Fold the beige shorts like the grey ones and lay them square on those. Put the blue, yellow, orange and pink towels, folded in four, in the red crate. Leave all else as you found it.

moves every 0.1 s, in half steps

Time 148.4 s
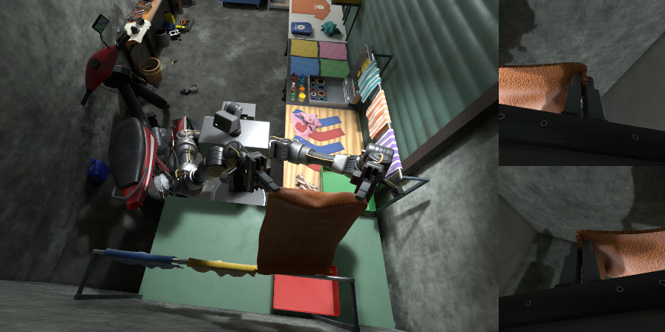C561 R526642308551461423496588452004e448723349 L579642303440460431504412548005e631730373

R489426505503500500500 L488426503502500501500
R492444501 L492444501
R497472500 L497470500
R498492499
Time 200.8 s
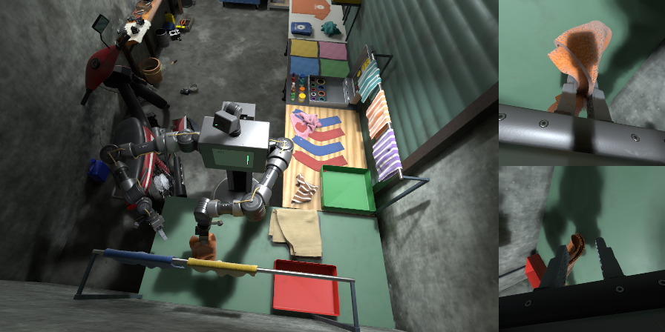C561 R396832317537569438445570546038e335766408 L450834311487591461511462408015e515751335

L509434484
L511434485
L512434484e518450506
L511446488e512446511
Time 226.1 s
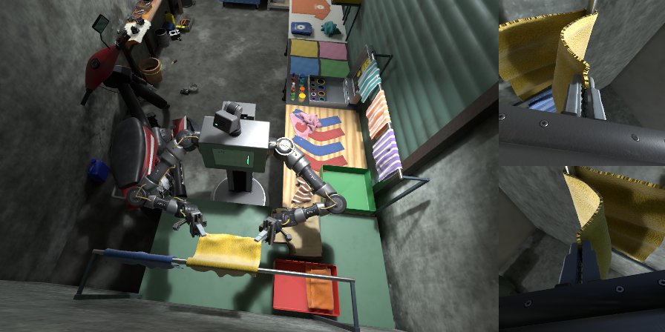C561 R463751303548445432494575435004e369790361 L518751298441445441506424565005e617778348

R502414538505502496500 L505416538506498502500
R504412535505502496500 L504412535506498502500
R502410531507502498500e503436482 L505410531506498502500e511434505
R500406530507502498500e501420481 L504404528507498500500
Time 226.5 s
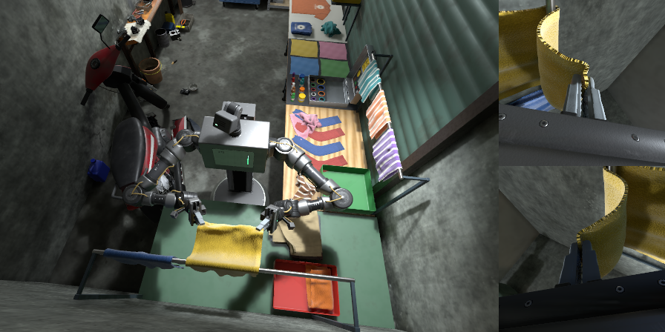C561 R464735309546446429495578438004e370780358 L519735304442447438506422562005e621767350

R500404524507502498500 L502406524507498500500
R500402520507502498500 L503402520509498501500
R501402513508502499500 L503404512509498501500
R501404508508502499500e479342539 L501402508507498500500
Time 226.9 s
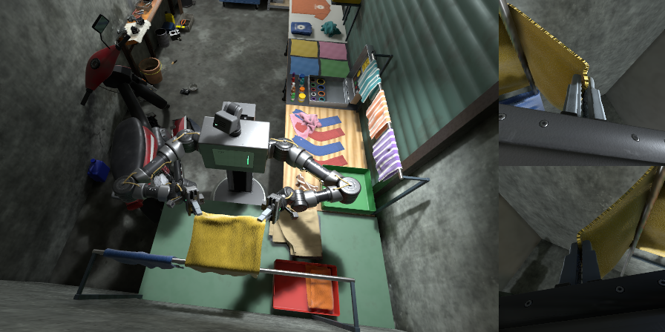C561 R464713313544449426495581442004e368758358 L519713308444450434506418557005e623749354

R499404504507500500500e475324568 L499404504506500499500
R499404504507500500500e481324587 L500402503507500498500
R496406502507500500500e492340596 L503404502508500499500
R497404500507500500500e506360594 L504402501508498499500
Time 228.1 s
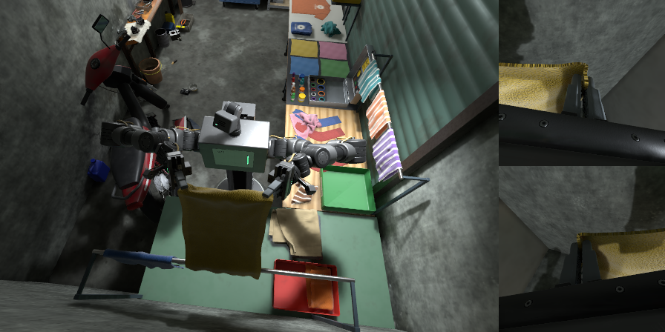C561 R463652314544458421496587451004e374698392 L520652308442458430504413548005e616704379

R500404500e533466519 L500404500503502500500e466466502
R499406502502498501500e534468515 L502406501503502500500
R499422502502498501500e530474510 L502422501503502500500
R497444500 L502442501
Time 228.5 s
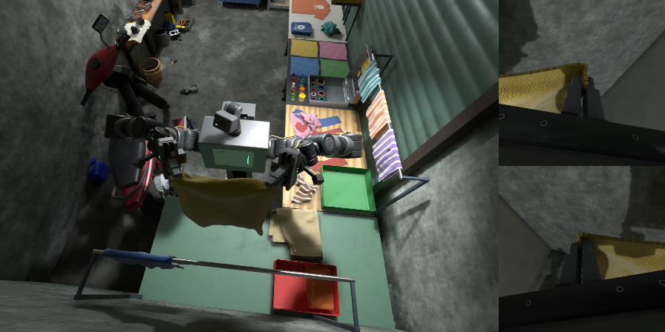C561 R463636314546459421496588452004e380691395 L520636308441460430505412547005e609697380

R499470502 L500472500
L501490498500500500500
R501500498
hold
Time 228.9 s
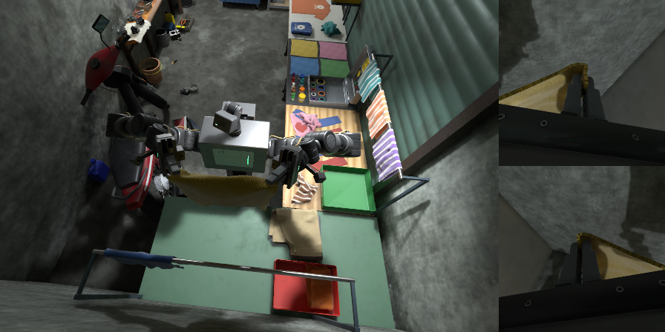C561 R463632314546459421496588453004e382690395 L520632308440460430505412547005e608696380

hold
L499500502
hold
hold
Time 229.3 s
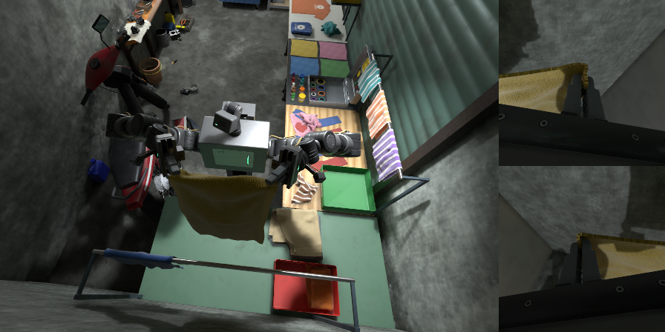C561 R463633314546459421496588452004e382690395 L520632308441460430505412547005e608696380

hold
hold
hold
hold
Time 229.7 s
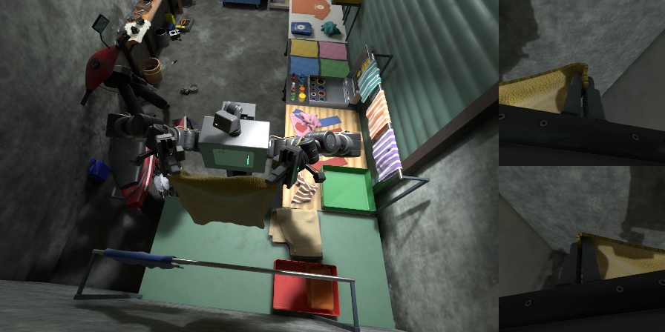C561 R463633314546459421496588452004e382690395 L520632308441460430505412547005e608696380

hold
hold
hold
hold
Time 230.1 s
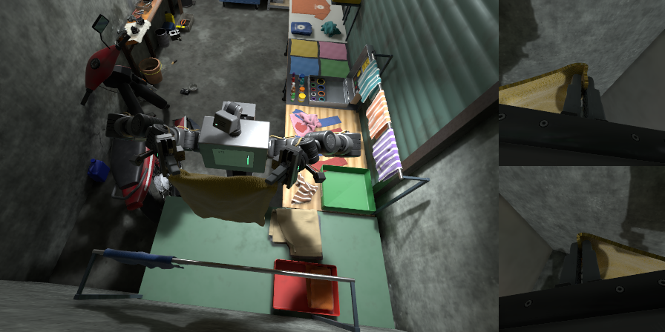C561 R463633314546459421496588452004e382690395 L520632308441460430505412547005e608696380

hold
hold
hold
hold
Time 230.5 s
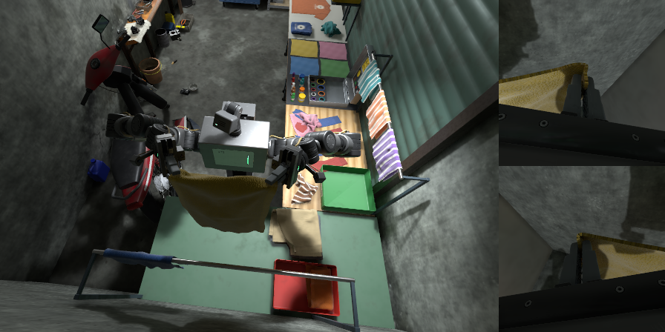C561 R463633314546459421496588452004e382690395 L520632308441460430505412547005e608696380

hold
hold
hold
hold
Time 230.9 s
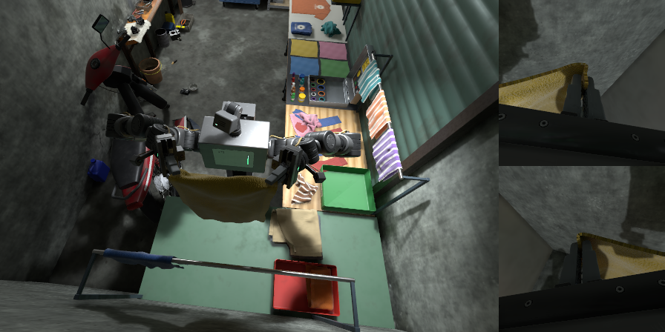C561 R463633314546459421496588452004e382690395 L520632308441460430505412547005e608696380

hold
hold
hold
hold
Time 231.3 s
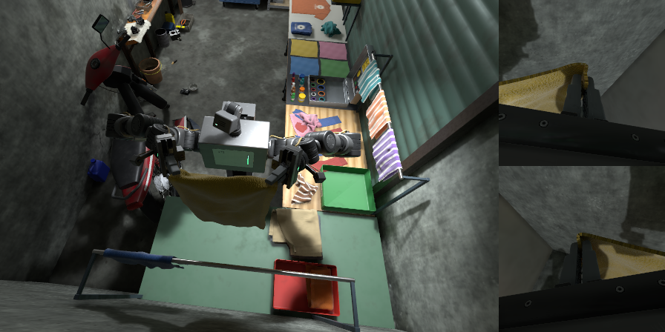C561 R463633314546459421496588452004e382690395 L520632308441460430505412547005e608696380

hold
hold
hold
hold
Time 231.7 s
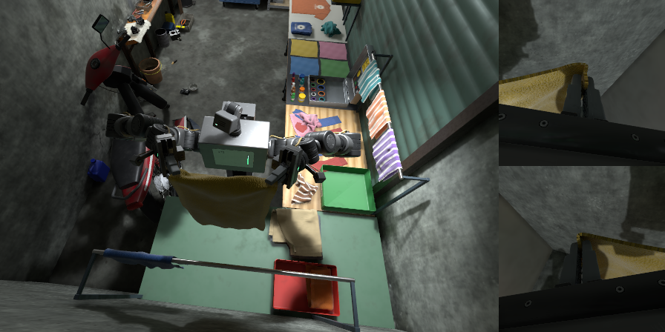C561 R463633314546459421496588452004e382690395 L520632308441460430505412547005e608696380

hold
hold
hold
hold
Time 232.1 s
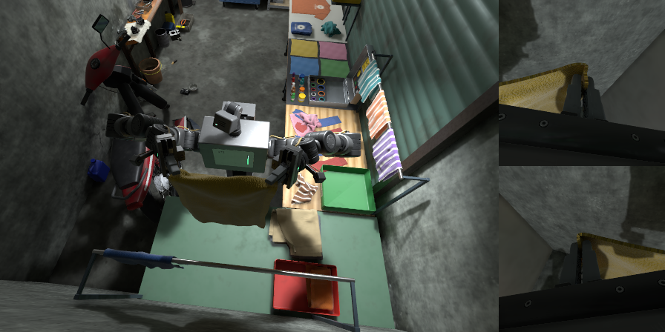C561 R463633314546459421496588452004e382690395 L520632308441460430505412547005e608696380

hold
hold
hold
hold
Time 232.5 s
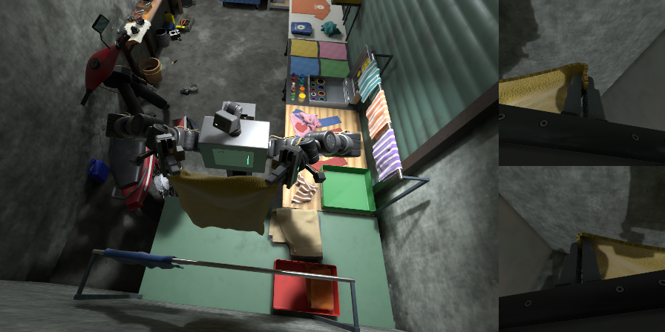C561 R463633314546459421496588452004e382690395 L520632308441460430505412547005e608696380

hold
hold
hold
hold
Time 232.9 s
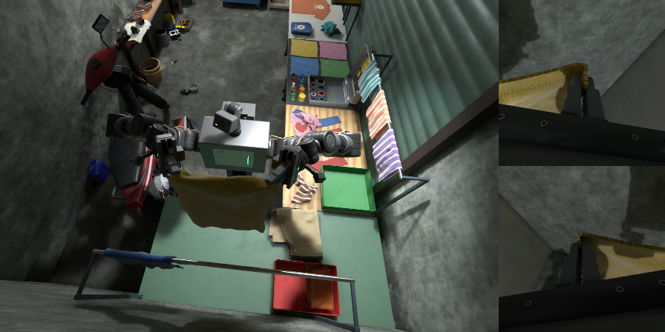C561 R463633314546459421496588452004e382690395 L520632308441460430505412547005e608696380

hold
hold
R492518501507498500500 L492518504508498499500
R482540501517496500500 L482540507516498499500
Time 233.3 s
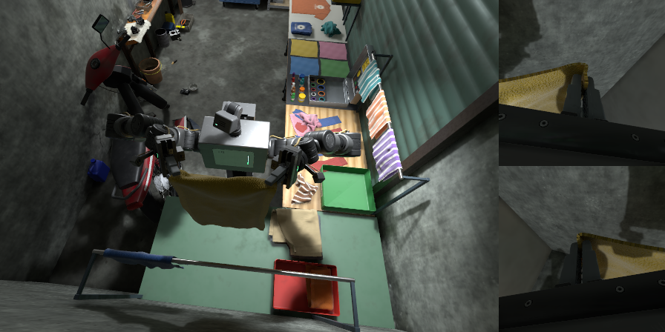C561 R463635314547462420496589455004e381690396 L519635308441462429504410544005e607695381

R469564505527492500500 L471564513526496499500e494498498
R461580506533490499500 L461582516532494496500
R459592505536490499500e451526519 L460592518537494497500e482490497
R460596503537490500500e454526519 L463592517537494497500e479488495
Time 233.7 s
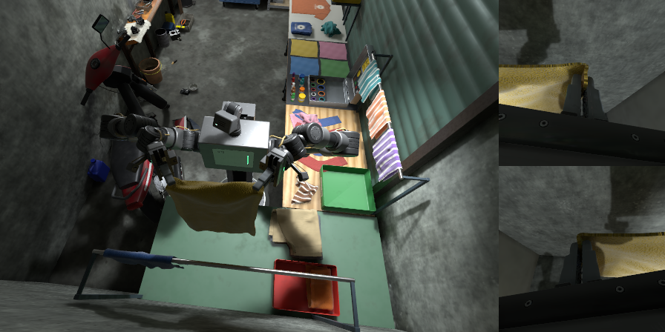C561 R455652315552480417499597476004e372695398 L512652312443480420502403523005e606694380

R465594507537490500500e458528517 L468594516537494497500e477486498
R468596506537492500500e461530513 L470598518537494497500e475480507
R468598506537494500500e463530513 L470598518538494498500e472484497
R467600508537494500500e465530511 L469598519537494500500e469490485
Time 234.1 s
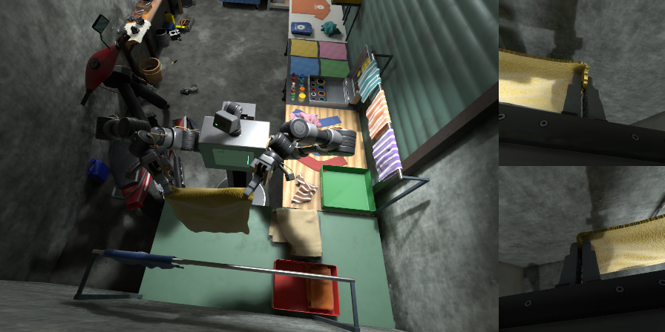C561 R448672317556501417500600502004e364701401 L505672315446502416501400497005e601691380

R467600508536494501500e466530510 L469600519537494500500e469490485
R468600506536494501500e470530508 L470602518537494500500e470488493
R473602507538494503500e472530504 L474602518537494500500e471488496
R476600510536494501500e476530502 L477600521537496500500e473492493
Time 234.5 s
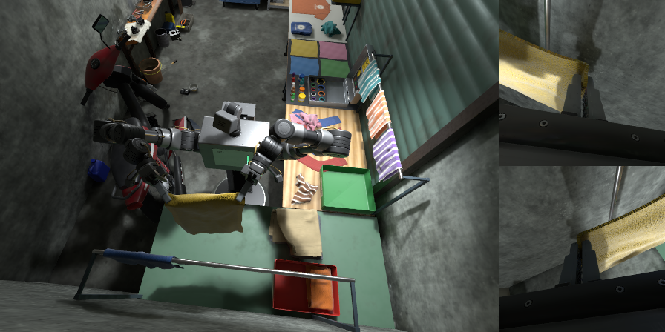C561 R442693318560523423499596527004e357708403 L499693319450523417502404472005e594689378

R480600510536494501500e477528501 L481600523537496500500e477494488
R483600510534494500500e480528497 L485600521534496500500e480494493
R486600509533496502500e481528496 L487602521532496501500e484498491
R489602509530496502500e485528494 L487602521530496502500e485504484
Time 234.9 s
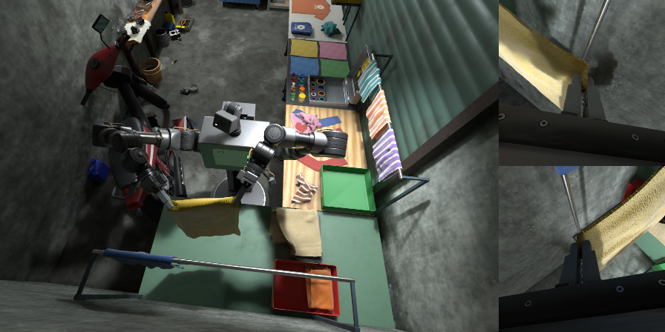C561 R438714320562540432497587549004e352714403 L496714324452542423504413451005e590688376

R490602510529496504500e485528494 L489602522530496502500e485508477
R492604511529496504500e486528492 L489604522530496502500
R492600514530496502500e487526491 L492600521530498502500
R492600514530496502500e488526489 L492598521530498502500
